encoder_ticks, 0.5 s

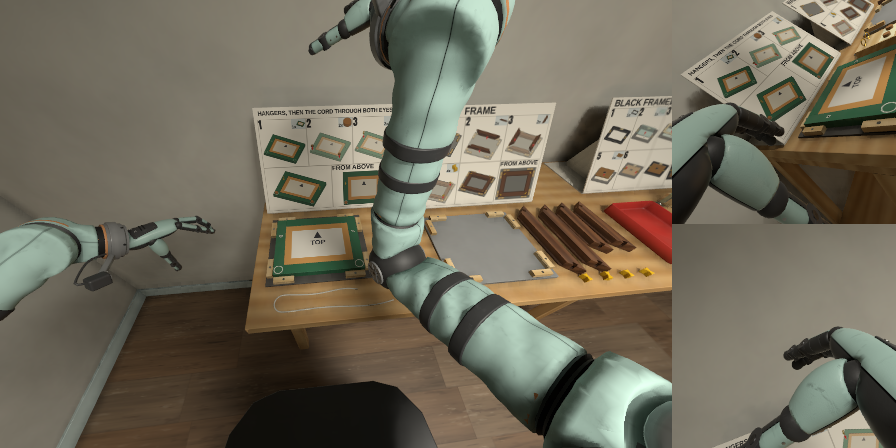R joints 73 -9 7 117 29 -115 104, 546 -39 463, 62 71 -33, 78 -57 26, 81, tips 13 -10 103, 18 89 104, 3 90 105. L joints 12 71 -5 117 109 -54 1, 448 276 111, 11 -34 -93, -74 60 -31, 81, tips 13 10 103, 18 -89 104, 3 -90 105. Torso joints 253. Base. Head -5 42. Camera 135 -5 517, 66 -7 -75, -9 -100 1
2876,1945,2126,3377,2375,735,3228,81,13,-10,103,18,89,104,3,90,105,2185,2860,1988,3376,3288,1437,2056,81,13,10,103,18,-89,104,3,-90,105,253,0,0,2048,1991,2525

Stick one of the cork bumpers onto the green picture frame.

2788,2044,2084,3437,2530,715,3218,81,13,-10,103,18,89,104,3,90,105,2186,2859,1986,3375,3285,1438,2056,81,13,10,103,18,-89,104,3,-89,105,254,0,0,2048,1992,2525
